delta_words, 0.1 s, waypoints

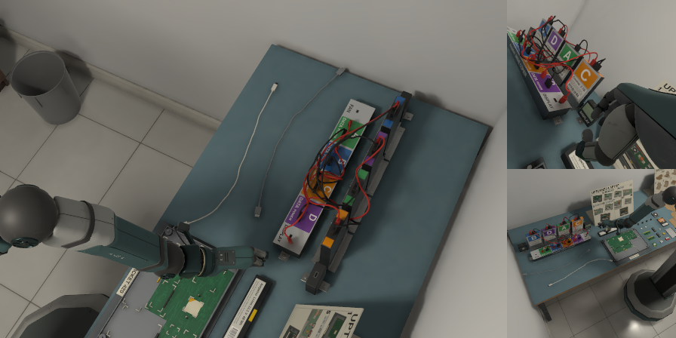R -102 1324 415, 29 95 12, 96 -29 2, 12, tips 17 28 106, 18 66 108, 6 43 74. Base. Camera 1431, -7 89 45, 100 7 0

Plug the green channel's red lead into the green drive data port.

R near 1 tipaway 0 open 1t500500500i500500500m500500500 B499500500
